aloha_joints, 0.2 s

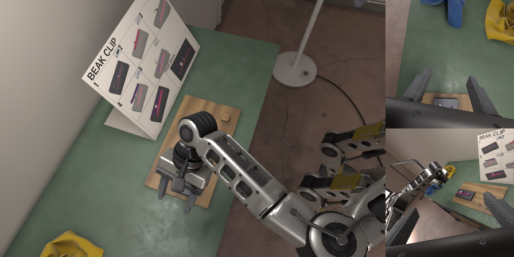R joints 79 14 -35 122 -109 83 51, 362 66 418, 36 85 -39, 79 -50 -35, 110. L joints 91 68 -89 84 -122 100 108, 459 549 149, -1 55 -83, 100 8 5, 60. Torso joints 411. Camera 305 629 797, 31 -36 -88, -83 -55 -6
[1.582, 1.195, -1.560, 1.466, -2.138, 1.745, 1.879, 0.55, 1.382, 0.253, -0.611, 2.125, -1.898, 1.442, 0.883, 1.00, 0.411]

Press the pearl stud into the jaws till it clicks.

done
